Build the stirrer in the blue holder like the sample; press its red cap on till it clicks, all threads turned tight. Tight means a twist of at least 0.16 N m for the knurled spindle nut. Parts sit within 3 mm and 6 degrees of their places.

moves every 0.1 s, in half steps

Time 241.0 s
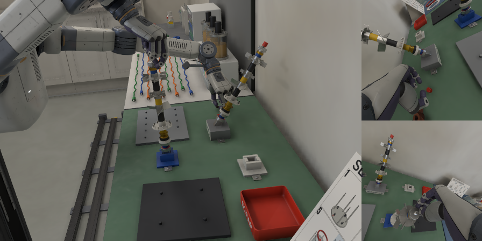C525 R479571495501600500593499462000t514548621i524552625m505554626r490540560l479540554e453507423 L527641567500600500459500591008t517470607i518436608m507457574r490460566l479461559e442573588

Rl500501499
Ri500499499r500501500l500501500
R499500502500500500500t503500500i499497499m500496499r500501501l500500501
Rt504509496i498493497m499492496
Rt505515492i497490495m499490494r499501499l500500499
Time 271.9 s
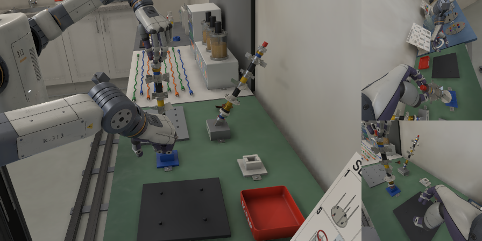C525 R476601429478589539587501549040t515519625i524574625m507574626r490540566l478539560e401553346 L478566497500600500444500583021t515472624i523437625m506435625r490460566l479461559e435526594

Lt500496500i500505500m500505500
Lt500496500i500505500m500505500
Lt500496500i500506500m500505500
Lt500496500i500506500m500505500
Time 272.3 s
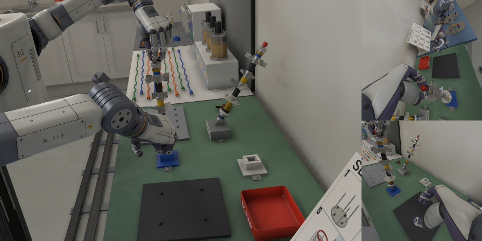C525 R476601429478589539587501549040t515519625i524574625m507574626r490540566l478539560e401553346 L478566497500600500444500583010t515467624i523442626m506441625r490460566l479461559e435526594

Lt499500500i500503500m500501500
Lt500495499i500502499m500502499r500500499
L500500500t501489497i499503498m500504498r500500497l500500498
Lt502486495i499505497m500505497
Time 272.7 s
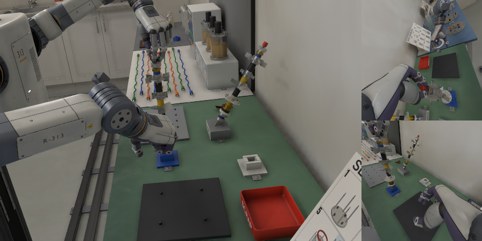C525 R476601429478589539587501549040t515519625i524574625m507574626r490540566l478539560e401553346 L478566497500600500444500583007t515465624i524444626m506442626r490460565l479461558e435526594

Lm499506497r500500497l501500497
Lt501487496i499507498m499508497r500500497
L500498500t500488497r500500497l501500498
L500496500r500500497l500500498
L500496500t501488496r500500497l500500498
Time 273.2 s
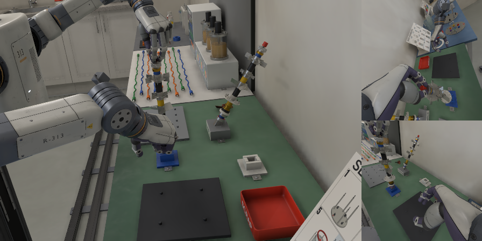C525 R476601429478589539587501549040t515519625i524574625m507574626r490540566l478539560e401553346 L478566497500600500444500583006t515465624i524445625m506442626r490460561l479461555e435526594

hold
Lr500499497l500499498
hold
hold
Li498506498m500508496r500499499l500499499
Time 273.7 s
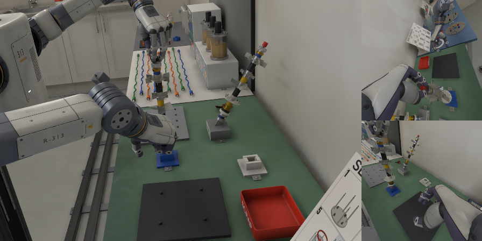C525 R476601429478589539587501549040t515519625i524574625m507574626r490540566l478539560e401553346 L478566497500600500444500583006t516465624i524445625m506442626r490459557l478459552e435526594

L500496500t501491497i499504498m500506497
Lt500497499i500502499m500502499
Lt500501500i500499500m500499500r500501500l500501501
Lt500503500i500497500m500497500
Lt500504500i500495500m500495500
Lt500512500i500485500m500488500r500500502l500500502
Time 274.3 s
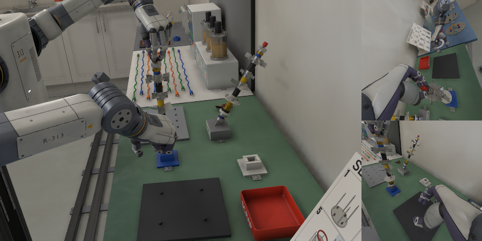C525 R476601429478589539587501549040t515519625i524574625m507574626r490540566l478539560e401553346 L478566497500600500444500583012t515468624i524442625m506439626r491460557l478460553e435526594

Lt500508500m500491500r500499505l500500503
Li499492500r500500505
Lr500501504
Lr500501503l500500502
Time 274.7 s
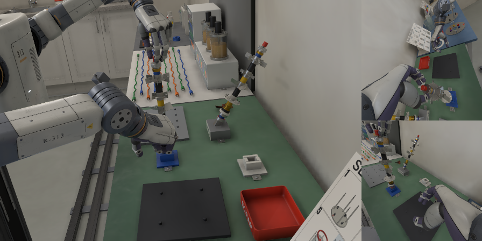C525 R476601429478589539587501549040t515519625i524574625m507574626r490540566l478539560e401553346 L478566497500600500444500583030t515476624i524430625m506430626r491460562l478460555e435526594

hold
L500494500r499499503l501501504
L500486500
L500474500e495484496
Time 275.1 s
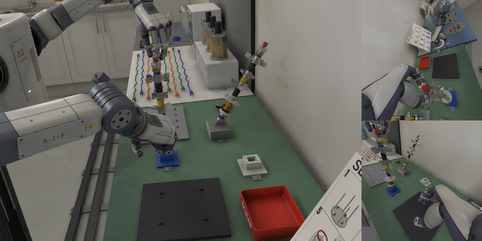C525 R476601429478589539587501549040t515519625i524574625m507574626r490540566l478539560e401553346 L478564497500600500444500583030t515476624i524431625m506430626r490460566l479461559e435525594

L500468500e495482496
L499464504e492482499
L499466510
L498478520497496501500
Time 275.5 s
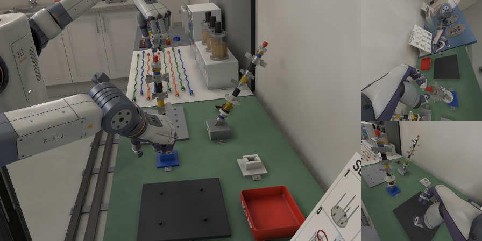C525 R476601429478589539587501549040t515519625i524574625m507574626r490540566l478539560e401553346 L478557498500600500444500583030t515476624i524431625m506430626r490460566l479461560e433522593

L497492528497494503500
L495506536494492504500
L497512543494492506500
L494520557492488506500
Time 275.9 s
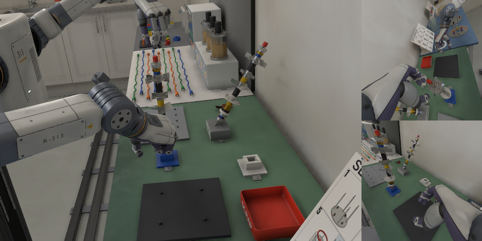C525 R476601429478589539587501549040t515519625i524574625m507574626r490540566l478539560e401553346 L477558505497600496439501579030t515476624i524431625m506430626r490460566l479461560e429525599

L491528573491484508500t500505500i500495500m500495499
L489538587489480509500e434542567
L488546597486478512500m500496500e423546568
L486556601486476512500
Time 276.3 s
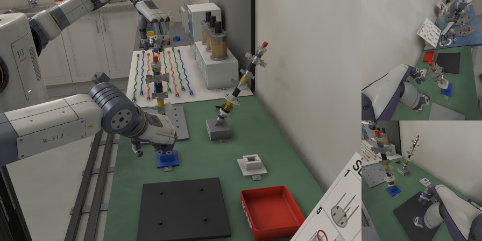C525 R476601429478589539587500549040t515519625i524574625m507574626r490540566l478539560e401553346 L474566523492599487429503570040t515481624i524426625m506426625r490460566l479461560e418533611

L485562598486476512500
L483570593486476512500
L482572589486476512500
L482576589486476512500
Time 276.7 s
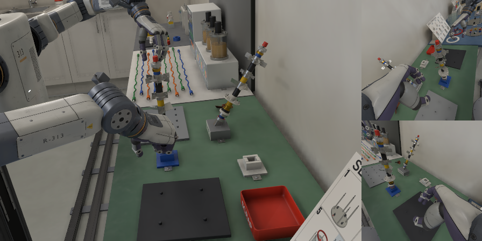C525 R476601429478589539587501549040t515519625i524574625m507574626r490540566l478539560e401553346 L471580541487596475418503557040t515481624i524426625m506425626r490460566l479461560e400544622

L483576587486476512500
L484576583486476512500
L486570577486478510500
L486562569489482509500
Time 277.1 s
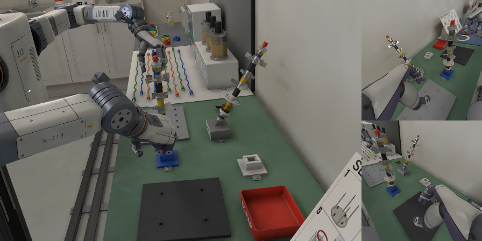C525 R476601429478589539587501549040t515519625i524574625m507574626r490540566l478539560e401553346 L467594556484592463410502543040t515481624i524426625m506425626r490460566l479461560e384552626

L489548555491484508500
L492536539494488506500
L495526528496492505500
L498514514
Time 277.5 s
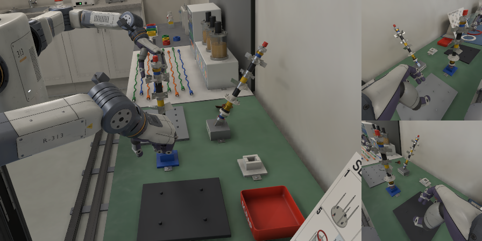C525 R476601429478589539587501549040t515519625i524574625m507574626r490540566l478539560e401553346 L466601564484589458407500536040t515481624i524426625m506425626r490460566l479461560e377553626

hold
L500500500500500500500
hold
hold
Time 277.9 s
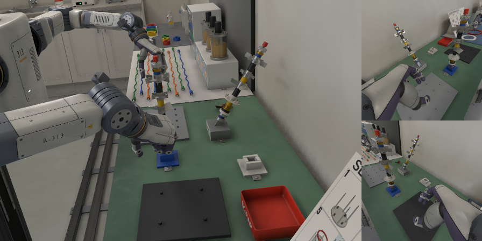C525 R476601429478589539587501549040t515519625i524574625m507574626r490540566l478539560e401553346 L466601564483589458407500536040t515481624i524426625m506425626r490460566l479461560e376553626

hold
hold
hold
hold
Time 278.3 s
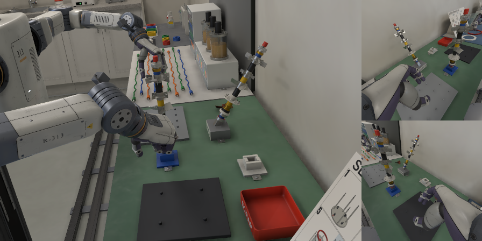C525 R476601429478589539587501549040t515519625i524574625m507574626r490540566l478539560e401553346 L466601564484589458407500536040t515481624i524426625m506425626r490460566l479461560e376553626

done
